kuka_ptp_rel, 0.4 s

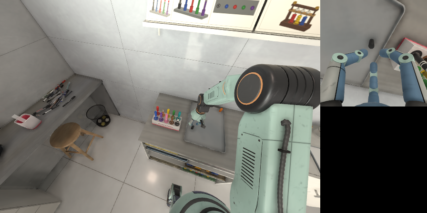R joints -13 39 104 -2 30 -68, 478 113 100, 1 1 -100, 13 99 1, 29, tips 0 -23 147, 20 11 147, -20 11 147. Torso joints 302. Base. Camera 41 232 787, 58 19 -79, 31 -95 0

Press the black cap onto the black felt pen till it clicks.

PTP_REL {A1 0.71, A2 2.16, A3 -1.19, A4 -0.41, A5 -0.16, A6 0.61}
